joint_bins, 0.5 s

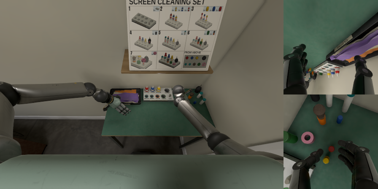R joints 20 23 -35 82 34 -91 148, 577 -351 53, 17 -47 -87, -90 -44 6, 39, tips 0 -29 145, 23 27 147, 0 28 146, -23 27 147. L joints 76 49 -112 104 -33 -11 -13, 518 150 93, 23 -39 -89, 85 52 -1, 126, tips 0 75 145, 23 -74 147, 0 -74 147, -23 -74 147. Torso joints 867. Base. Head 0 54. Camera 128 1 783, 58 0 -81, 0 -100 0

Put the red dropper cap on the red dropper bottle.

129 126 129 122 129 130 129 77 128 129 128 128 127 128 128 127 128 128 126 128 128 128 128 128 128 128 128 255 128 128 128 128 128 128 128 128 128 128 128 128 128 128 128 128 128 128
